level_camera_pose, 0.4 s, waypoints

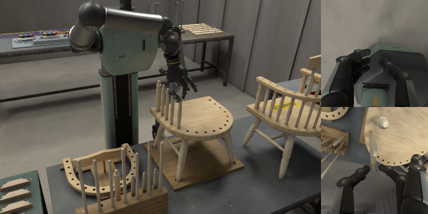R 102 552 1095, 23 97 -11, 64 -7 76, 19, tips 0 -20 145, 23 89 140, 0 17 147, -23 85 141. L 16 1244 1748, -2 100 -1, 44 0 -90, 20, tips 0 20 145, 23 -18 146, 0 -18 146, -23 -18 146. Base. Camera 1566, 1 48 88, 100 -3 0
R526638524523597489564493576019t500500500i500500500m500500500r500500500 L504811687498600499544500410020t500500500i500500500m500500500r500500500 B500500500

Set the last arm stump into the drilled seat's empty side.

R523627522523597489564493576023t500499500i500514489m500502500r500517488 Li500500501m500500501r500500501
